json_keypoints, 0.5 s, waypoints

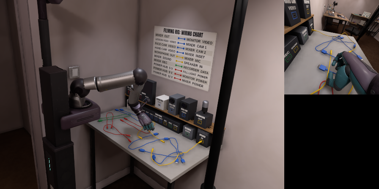R 521 -161 47, 39 -12 -91, -29 -96 0, 12, tips 17 28 107, 18 66 108, 6 44 74, -10 40 66, -22 39 59. Base. Camera -594 -1186 858, 66 67 -34, 72 -69 5
{"arm": {"points": [473.7, -147.3, 156.6, 525.3, -146.2, 47.1, 516.2, -176.5, 47.1], "thumb": [17.0, 28.0, 106.6], "index": [17.7, 65.6, 107.8], "middle": [6.4, 43.8, 73.9], "ring": [-10.2, 40.3, 65.9], "little": [-21.6, 39.0, 59.4]}, "base": [0.0, 0.0, 0.000]}

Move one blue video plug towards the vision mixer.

{"arm": {"points": [501.1, -165.8, 111.0, 553.0, -163.0, 1.3, 541.7, -198.3, 1.3], "thumb": [17.0, 24.0, 106.6], "index": [16.8, 69.6, 107.8], "middle": [6.4, 43.8, 74.0], "ring": [-10.2, 40.0, 65.5], "little": [-21.3, 39.0, 59.3]}}
